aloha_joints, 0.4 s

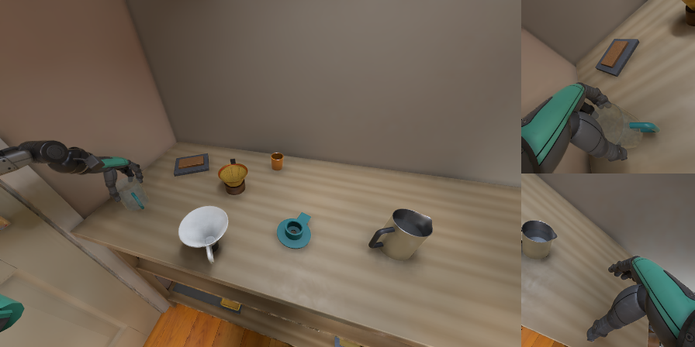R joints 54 132 -45 129 112 -43 8, 364 -432 232, 0 0 -100, 100 0 0, 96, tips 15 -12 123, 21 106 124, 4 106 125, -13 107 122, -28 104 102. L joints 79 99 -84 94 97 -40 -7, 452 556 73, -1 -1 -100, -100 0 1, 75, tips 15 3 125, 21 -82 126, 4 -91 126, -13 -76 122, -28 -90 109. Torso joints 237. Base. Head 15 33. Camera 144 24 478, 73 23 -64, 26 -96 -4
[1.371, 1.730, -1.470, 1.645, 1.690, -0.705, -0.127, 0.78, 0.015, 0.003, 0.125, 0.021, -0.082, 0.126, 0.004, -0.091, 0.126, -0.013, -0.076, 0.122, -0.028, -0.090, 0.109, 0.940, 2.299, -0.794, 2.247, 1.953, -0.747, 0.143, 1.00, 0.015, -0.012, 0.123, 0.021, 0.106, 0.124, 0.004, 0.106, 0.125, -0.013, 0.107, 0.122, -0.028, 0.104, 0.102, 0.237, 0.000, 0.000, 0.000, 0.270, 0.568]

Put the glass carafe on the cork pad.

[1.371, 1.730, -1.470, 1.645, 1.690, -0.706, -0.127, 0.51, 0.016, -0.018, 0.126, 0.021, -0.073, 0.125, 0.004, -0.085, 0.125, -0.012, -0.082, 0.122, -0.028, -0.090, 0.109, 0.940, 2.299, -0.794, 2.247, 1.953, -0.747, 0.143, 1.00, 0.015, -0.012, 0.123, 0.021, 0.106, 0.124, 0.004, 0.106, 0.125, -0.013, 0.107, 0.122, -0.028, 0.104, 0.102, 0.237, 0.000, 0.000, 0.000, 0.270, 0.568]
